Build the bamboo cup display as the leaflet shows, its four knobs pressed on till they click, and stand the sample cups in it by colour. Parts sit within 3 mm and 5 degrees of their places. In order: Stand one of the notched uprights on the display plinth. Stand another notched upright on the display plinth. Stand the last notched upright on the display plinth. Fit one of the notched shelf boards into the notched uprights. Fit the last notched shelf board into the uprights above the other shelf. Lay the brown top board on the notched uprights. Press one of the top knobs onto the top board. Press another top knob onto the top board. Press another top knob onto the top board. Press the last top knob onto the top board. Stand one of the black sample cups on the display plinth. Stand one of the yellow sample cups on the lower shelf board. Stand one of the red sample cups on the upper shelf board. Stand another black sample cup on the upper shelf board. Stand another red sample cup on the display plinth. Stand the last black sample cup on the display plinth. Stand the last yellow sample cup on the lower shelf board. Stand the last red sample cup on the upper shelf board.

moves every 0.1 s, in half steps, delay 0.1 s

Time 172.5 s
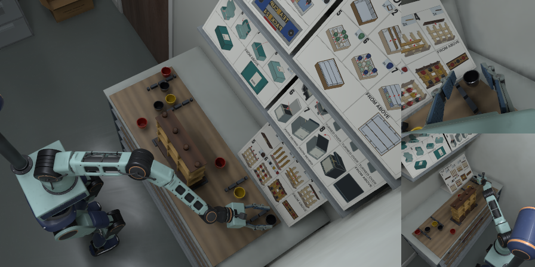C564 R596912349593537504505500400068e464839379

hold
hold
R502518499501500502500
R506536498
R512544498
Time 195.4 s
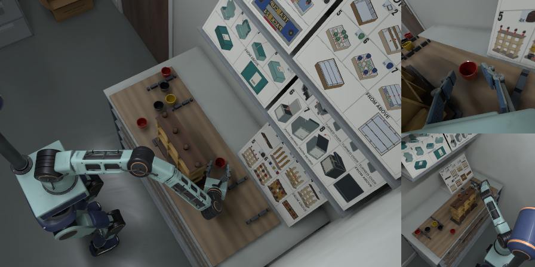C564 R548922409519551584598500478068e465844383

R502526510
R502526510
R503518508
R501510504
hold
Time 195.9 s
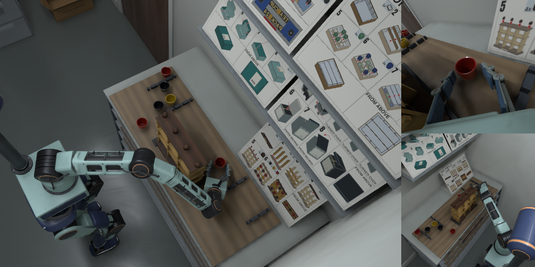C564 R548928411519551584598500478068e466847383

hold
R500500500500500500469
hold
hold
hold
hold
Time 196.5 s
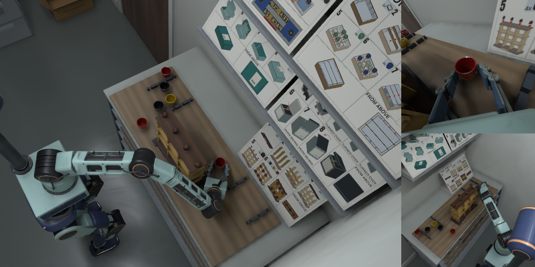C564 R548928412519551584598500478048e466848383

hold
hold
hold
hold
hold
R499474498
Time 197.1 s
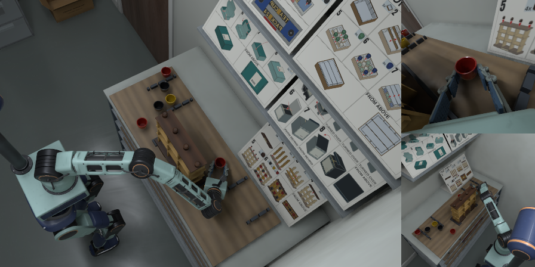C564 R548928412519551584598500478047e466848383

R499448498
R500432500
R501430502e489456510
R500430500e490460512
R499432496
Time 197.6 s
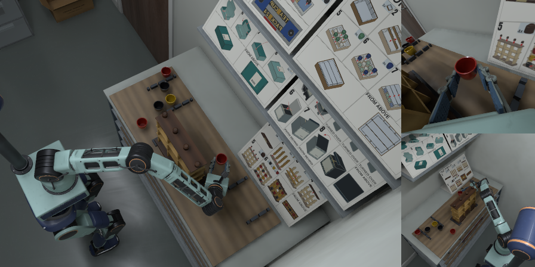C564 R548910411519551584598500478047e463836386

R501436474497502499500
R500440447496508500500
R496444425493512498500
R489450412491514499500
R477454408491518499500e475446490
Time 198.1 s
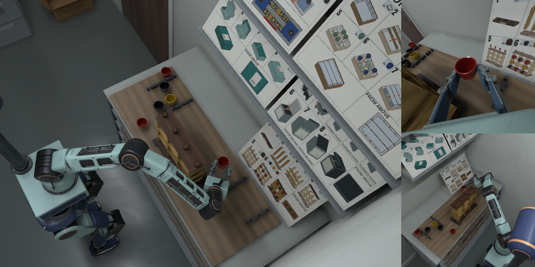C564 R547894396527555579595497470047e458823382

R464460409493520498500e469442497
R449468419495522498500e462436501
R436476424495524498500e455430504
R421480437497526497500e448428509
R412482452497526499500e441428513
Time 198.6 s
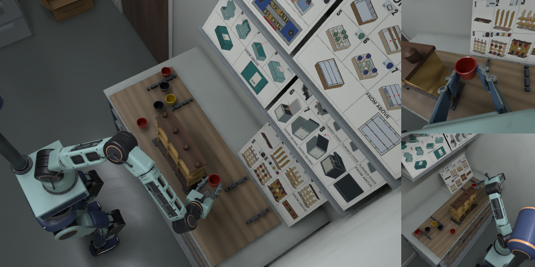C564 R531886373546557568585493448047e447804383

R405484469499526498500e433428516
R399486486502528499500e423428518
R400488511506528500500e414430521
R404488533508528499500e401430520
R416490556509528501500e392436519
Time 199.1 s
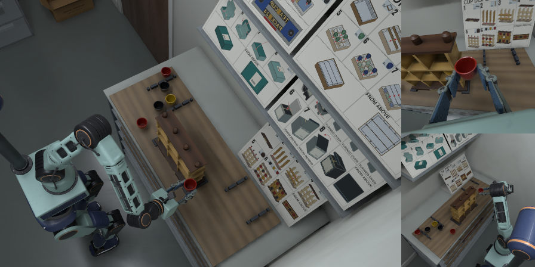C564 R505882372565554554567493426047e424784388

R431496572511524502500
R453502575511520502500
R472504562509514501500
R485504535505506502500
R496502512
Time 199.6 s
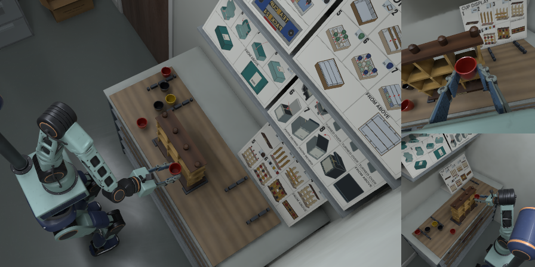C564 R493882388573550546553500415047e403775389

hold
hold
R514502508
R528504517
R535504521
